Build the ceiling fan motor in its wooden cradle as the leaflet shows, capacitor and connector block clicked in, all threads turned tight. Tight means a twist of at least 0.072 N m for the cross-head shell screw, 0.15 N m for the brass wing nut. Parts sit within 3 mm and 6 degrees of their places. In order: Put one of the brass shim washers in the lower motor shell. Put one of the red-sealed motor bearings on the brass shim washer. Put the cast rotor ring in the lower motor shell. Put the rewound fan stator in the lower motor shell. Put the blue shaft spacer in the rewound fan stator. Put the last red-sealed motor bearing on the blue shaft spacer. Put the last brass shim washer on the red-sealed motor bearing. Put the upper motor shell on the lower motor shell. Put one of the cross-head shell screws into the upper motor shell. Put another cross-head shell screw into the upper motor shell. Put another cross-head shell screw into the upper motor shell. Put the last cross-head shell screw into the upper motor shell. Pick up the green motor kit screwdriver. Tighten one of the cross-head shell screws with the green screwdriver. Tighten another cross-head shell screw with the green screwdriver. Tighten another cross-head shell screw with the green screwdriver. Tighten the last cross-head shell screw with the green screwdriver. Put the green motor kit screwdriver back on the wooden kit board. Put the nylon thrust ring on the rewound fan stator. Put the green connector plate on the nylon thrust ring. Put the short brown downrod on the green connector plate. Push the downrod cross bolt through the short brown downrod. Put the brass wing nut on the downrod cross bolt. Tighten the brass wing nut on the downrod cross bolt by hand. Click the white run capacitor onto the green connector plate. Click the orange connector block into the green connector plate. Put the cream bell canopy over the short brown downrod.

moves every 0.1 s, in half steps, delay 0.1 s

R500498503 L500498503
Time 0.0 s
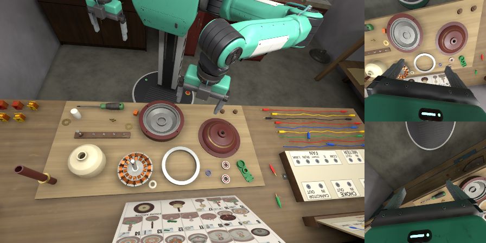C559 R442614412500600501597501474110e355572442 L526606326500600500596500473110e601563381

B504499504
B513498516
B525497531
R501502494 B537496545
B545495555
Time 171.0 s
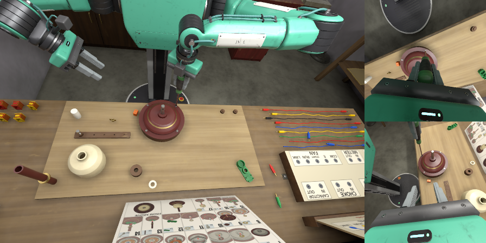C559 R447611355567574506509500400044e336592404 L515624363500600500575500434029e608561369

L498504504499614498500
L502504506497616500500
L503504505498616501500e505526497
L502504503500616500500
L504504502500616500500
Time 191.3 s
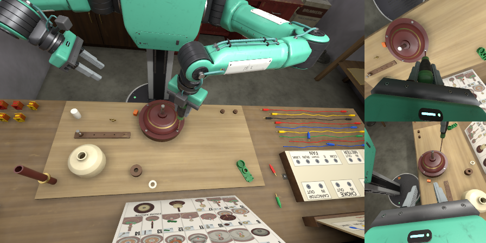C559 R447611355567574506509500400044e336593404 L517623330500600500595500468029e604567365

L503498500501386502500e497484502
L503498500501386502500
L501498502500386500500
L505502507498394501500e498484504
L503506505498438501500e500490503
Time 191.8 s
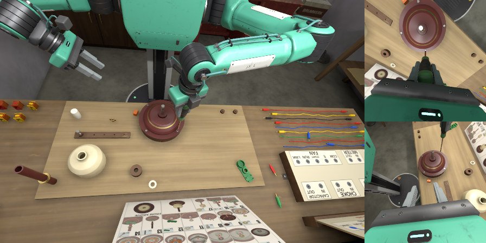C559 R447611355567574506509500400044e336592404 L518623330501600500575500567029e604562366

L501510502500490500500
L501508502500550500500
L503504500500592500500e501522494
L501504502500610500500
L503504500500614500500e498520494
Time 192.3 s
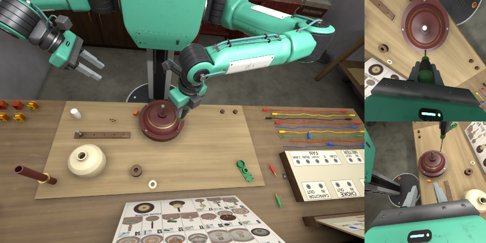C559 R447611355567574506509500400044e336592404 L518624330500600500590500544029e604565365

L500504503499614498500
L500504503499616498500
L501504504499618498500e495518493
L500504503500616497500
L501504504499616498500
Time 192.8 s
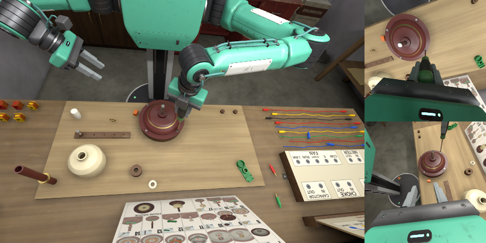C559 R447611355567574506509500400044e336592404 L517624330500600500582500443029e604569364

L502504506499616498500e499520496
L505504504500614500500
L501504504500616497500e497514495
L501504502500616497500
L503504505499614498500
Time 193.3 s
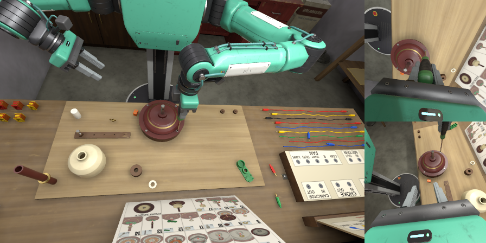C559 R447611355567574506509500400044e336593404 L517624331500600499490500401029e604573363

L505504504500616500500e502514499
L507504503500618500500
L505504504499616498500
L504504502499616498500e498514497
L504504502499616498500
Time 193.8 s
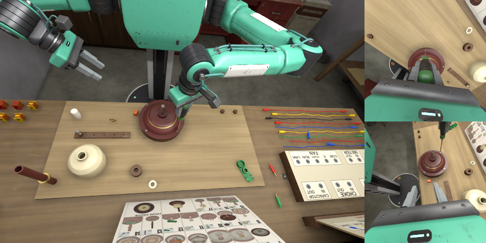C559 R447611355567574506509500400044e336593404 L518624332500600500408500460029e605577363

L504504502499616498500
L504504502499616498500e502514499
L504504499500608500500
L504504499500568500500
L503504500500528500500
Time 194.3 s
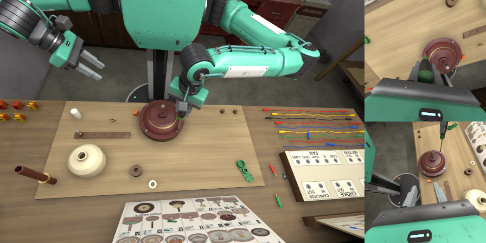C559 R447611355567574506509500400044e336592404 L518624331500600500417500555029e605579363

hold
hold
L501496502500496500500
L501490502500482500500
L500490503500444500500e501486502
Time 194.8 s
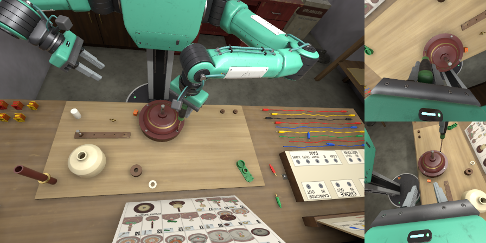C559 R447611355567574506509500400044e336592404 L518624331500600500416500555029e605579363

L500494507498408501500e498486501
L500496507498392501500
L498496501500386500500e497490500
L500498500501386502500
L500498500501386502500e498486501
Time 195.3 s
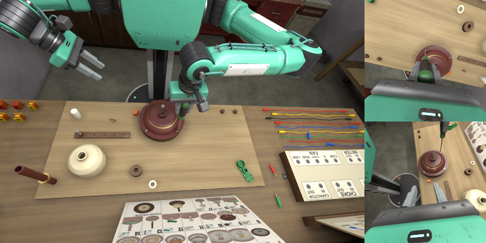C559 R447611355567574506509500400044e336593404 L517623331500600500407500463029e605576363

L500498503498386501500
L500496503498388501500
L500498500501386502500e498488501
L502498499501386502500
L500498500500388500500
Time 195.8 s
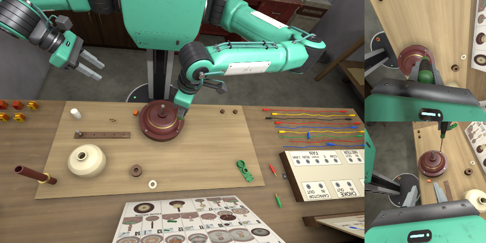C559 R447611355567574506509500400044e336593404 L517623331500600500487500401029e604572364

L500498500500386500500e496484501
L504498499500386503500
L504498499500386503500
L504500499501388502500e500486503
L503498500501388502500
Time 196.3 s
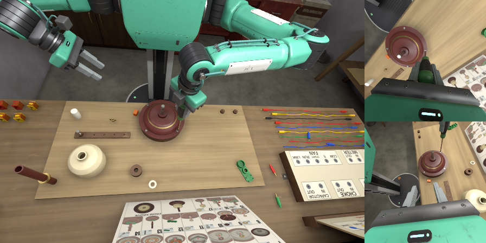C559 R447611355567574506509500400044e336593404 L517623330500600500580500440029e604568365

L502496503498386501500
L503498505498386501500e498482504
L504498499501388502500
L504498499501388502500e498482504
L505500504500388503500
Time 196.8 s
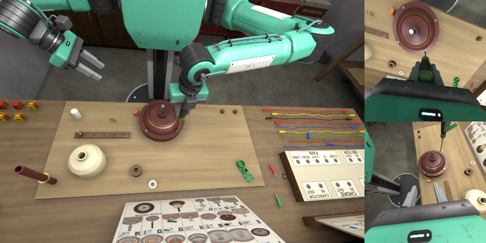C559 R447611355567574506509500400044e336592404 L518623330500600500591500541029e604563366

L503500508498394501500
L502504503500436500500
L501510502500490500500e496500498
L501508502500548500500e500510497
L503504500500592500500e498518494
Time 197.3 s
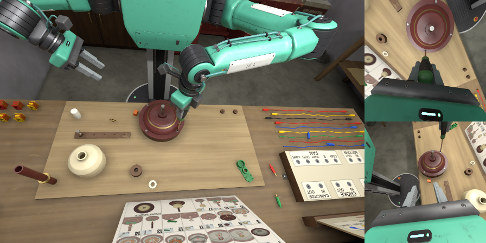C559 R447611355567574506509500400044e336592404 L518624330500600499573500569029e604562366

L503504500500612500500
L500504503499616498500
L500504503499616498500e497522492
L498504501500614497500
L500504503500616497500e501520494
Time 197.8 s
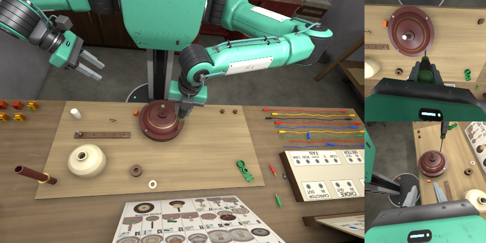C559 R447611355567574506509500400044e336593404 L517625330500600500596500472029e604567365

L501504504499616498500
L502504503500618500500e502520496
L505504504500618500500
L502504506499618498500e499518496
L503504505499616498500
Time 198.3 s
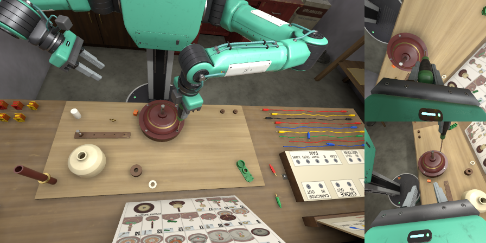C559 R447611355567574506509500400044e336592404 L517625331500600499522500402029e605571364

L501504502500616497500e497516495
L502504503500614497500
L503504505499616498500e500516497
L503504505499616498500
L507504503500616500500e502514499
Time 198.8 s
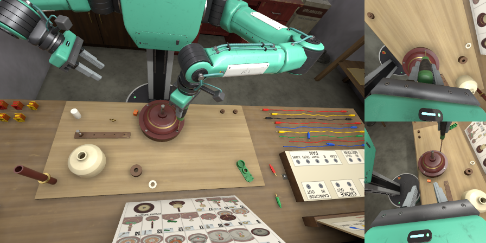C559 R447611355567574506509500400044e336592404 L517625331500600500426500433029e604575363

L506504501500618500500
L504504502499616498500
L504504502499616498500e498514497
L504504502499616498500
L506504501500610500500
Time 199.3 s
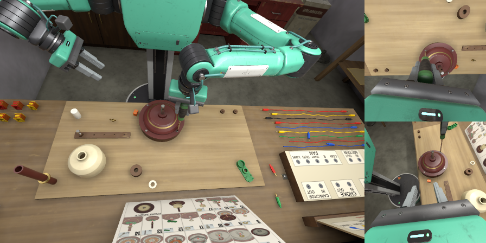C559 R447611355567574506509500400044e336593404 L518625331500600500406501533029e605578363

L504504499500568500500
L503504500500526500500e500500500
hold
hold
L501496502500496500500
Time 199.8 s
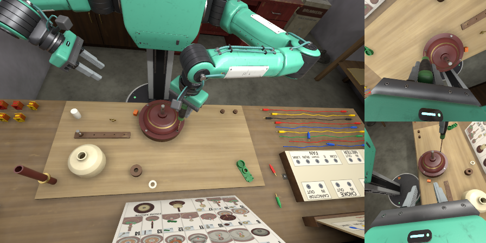C559 R447611355567574506509500400044e336593404 L518625331500600500420500560029e605578363

L501490502500482500500
L500488503500446500500
L499492506498408501500
L499498506498390501500e498486501
L498498501500386500500
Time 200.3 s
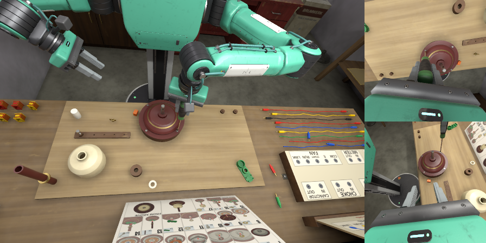C559 R447611355567574506509500400044e336593404 L518623332500600499400500503029e605576363

L503498500501388502500
L502498503500386503500e502488503
L501498504498388501500
L498496501500386500500
L499498498501388502500e496484501
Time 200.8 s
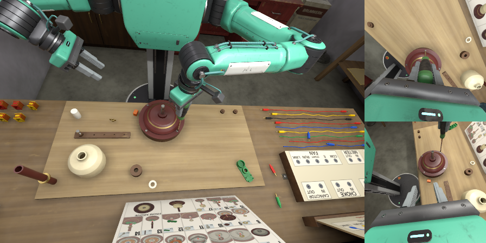C559 R447611355567574506509500400044e336592404 L517623331501600499447500415029e604573364

L500498497501386502500
L504498502500386503500
L502498503498386501500
L500498500500386500500e496484501
L502498499501386502500
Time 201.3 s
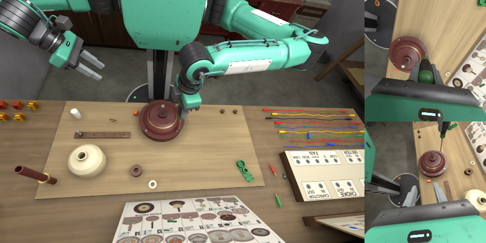C559 R447611355567574506509500400044e336593404 L517623331501600500548499412029e604569364

L503498500500386503500e498482504
L506498501500388503500
L504496499501386502500
L504498499501386502500e498482504
L501498502500386500500
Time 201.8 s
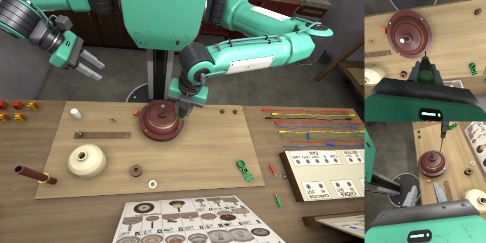C559 R447611355567574506509500400044e336593404 L518623330500600500600500499029e604564366

L503498505498386501500
L505500504500386503500e499482506
L505502504500396503500
L501506502500438500500
L503510500500490500500
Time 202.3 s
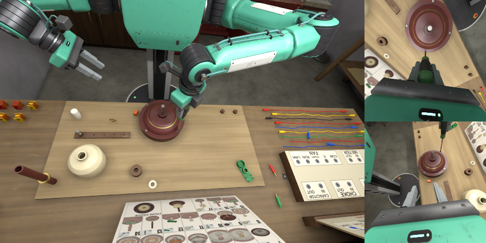C559 R447611355567574506509500400044e336592404 L518624330500600500562500578029e603560367

L503506500500548500500
L501504502500592500500e501518494
L500504503499612498500
L500504503499616498500
L501504502500614500500e501522494
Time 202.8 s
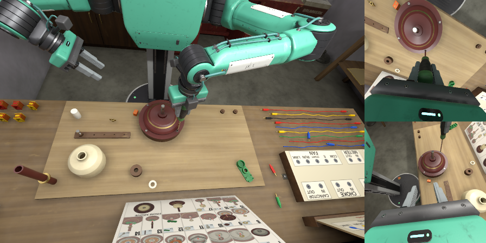C559 R447611355567574506509500400044e336592404 L517625330501600499599500513029e604564366

L502504503500614500500
L501504504499616498500
L501504504499616498500e494520492
L500504503500616497500
L500504503500616497500e498518494
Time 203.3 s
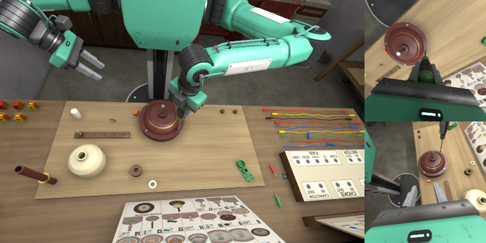C559 R447611355567574506509500400044e336592404 L517625331500600500561500421029e604568365

L502504506499618498500
L505504504500616500500e503520498
L505504504500616500500
L503504505499618498500e500516497
L503504505499616498500
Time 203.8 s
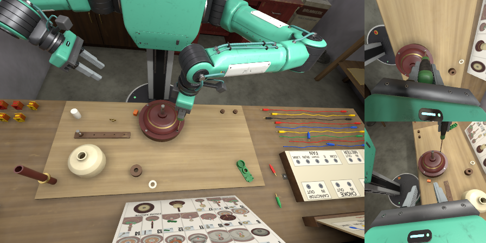C559 R447611355567574506509500400044e336593404 L517625331500600500459499409029e605572364

L501504502500614497500
L503504500500616497500e497514495
L505504504499618498500
L508504504498616501500
L506504501500616500500e502514499
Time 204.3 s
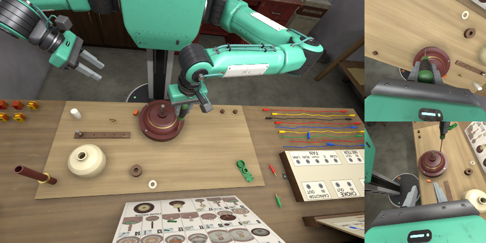C559 R447611355567574506509500400044e336592404 L518625332500600499400500491029e605576364

L504504502499616498500
L504504502499608498500
L502504503499570498500
L504504502500528500500
hold
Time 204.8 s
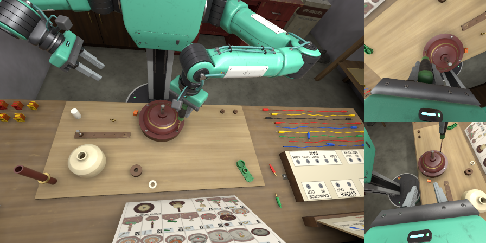C559 R447611355567574506509500400044e336592404 L518625331500600499420501559029e605578363

hold
L502496503500496500500
L502490503500482500500e494490499
L500488503500446500500e494486499
L500492503500408500500e494484499
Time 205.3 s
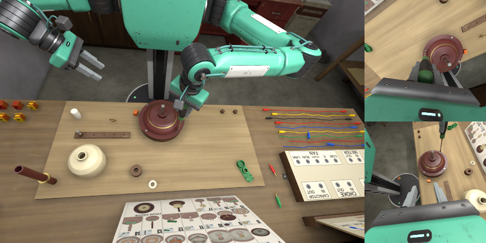C559 R447611355567574506509500400044e336593404 L518624331500600499410500543029e605577364

L498498504500392500500e497488500
L500498500501386502500
L501498502500386503500e498490501
L500498503498388501500
L497498502500388500500e494486499
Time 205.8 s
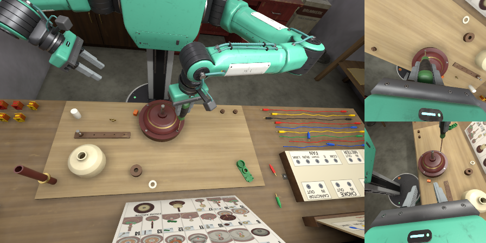C559 R447611355567574506509500400044e336592404 L518624331500600499417500444029e605573364

L498498501501386502500
L502496499501388502500e500484503
L503498498501386502500
L501498502498386501500
L502498503498388501500e497484502
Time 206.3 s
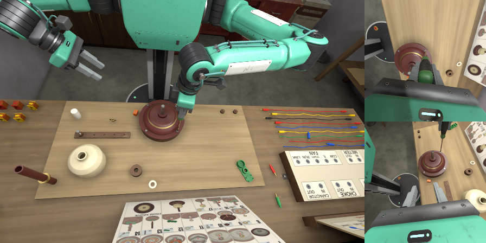C559 R447611355567574506509500400044e336593404 L517624331500600500508500400029e604570364

L502498499501388502500
L502498499501388502500e497484502
L502498499500386500500
L502496503498384501500e498482504
L506498501500386503500
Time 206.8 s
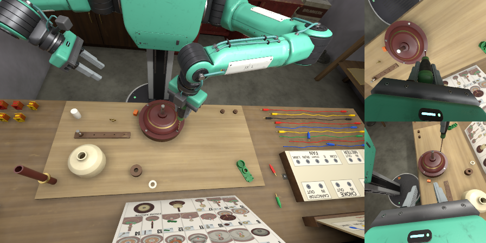C559 R447611355567574506509500400044e336593404 L517624330501600500591499459029e603564365

L507498503500388503500e502482506
L506498501501388502500
L503498500501388502500
L503500505498386501500e496480505
L503502505498396501500
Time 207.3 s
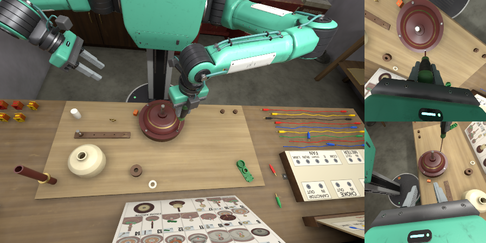C559 R447611355567574506509500400044e336592404 L518624330500600500581500559029e603559367

L503504505498438501500
L501510502500492500500
L501508502500548500500e497510495
L500504497502590499500e497518492
L499504498502612499500
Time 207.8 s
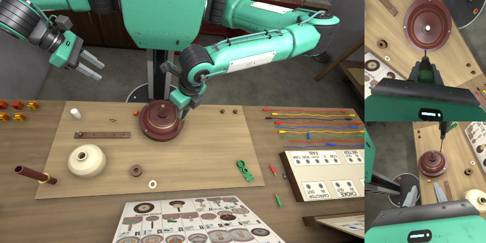C559 R447611355567574506509500400044e336593404 L518625330500600500584500554029e603560367

L500504503499618498500e501526492
L502504506497618500500
L501504502500616500500e501522494
L500504500502616499500
L500504503500616497500
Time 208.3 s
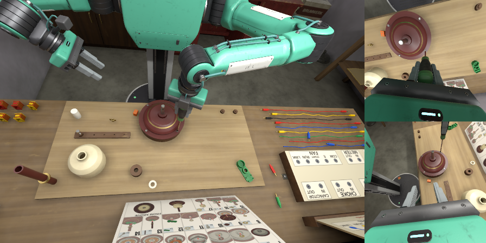C559 R447611355567574506509500400044e336593404 L517625330500600500588500452029e604566365

L501504504499614498500e498518494
L502504506499616498500
L502504506499618498500
L505504504500616500500e503518498
L505504504500616500500
